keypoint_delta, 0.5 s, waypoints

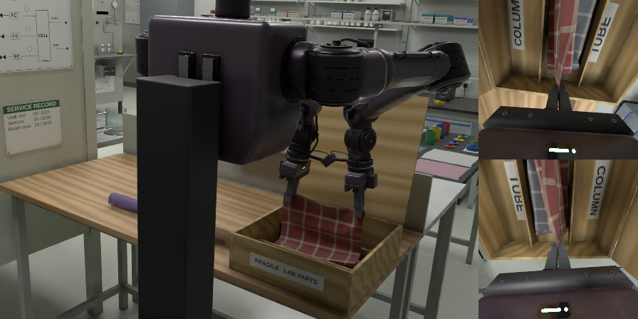R 353 516 1315, 8 100 -5, 51 0 86, 2. L 173 523 1422, -10 99 6, -51 0 -86, 2. Base. Camera 1544, 1 28 96, 100 -4 0

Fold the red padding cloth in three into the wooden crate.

R486463473502500504497500497 L485463474502500504498501497 B500500500
